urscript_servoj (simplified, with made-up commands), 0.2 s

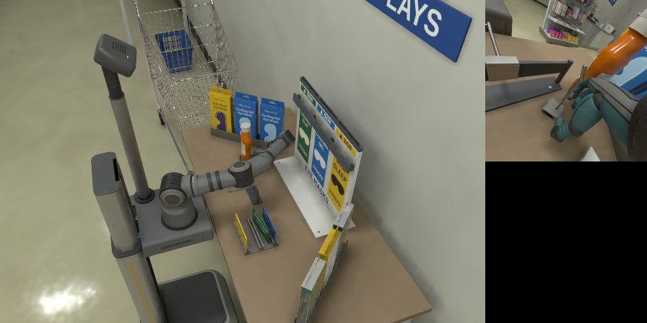R joints 16 81 75 59 144 -89 102, 470 196 35, -21 -13 -97, -51 86 -1, 25, tips 13 14 90, 13 65 92, 5 37 62. Torso joints 577. Base. Camera 10 -1111 1344, 21 70 -68, 95 -30 -3
servoj([0.2874, 1.4072, 1.3133, 1.0370, 2.5149, -1.5541, 1.7742])
rq_move(176)
set_thumb([0.013, 0.014, 0.090])
set_index([0.013, 0.065, 0.092])
set_middle([0.005, 0.037, 0.062])
set_torso([0.577])
set_base([0.000, 0.000, 0.0000])

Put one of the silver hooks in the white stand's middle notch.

servoj([0.2952, 1.4206, 1.3089, 1.0590, 2.5115, -1.5294, 1.7713])
set_base([0.000, 0.000, -0.0001])
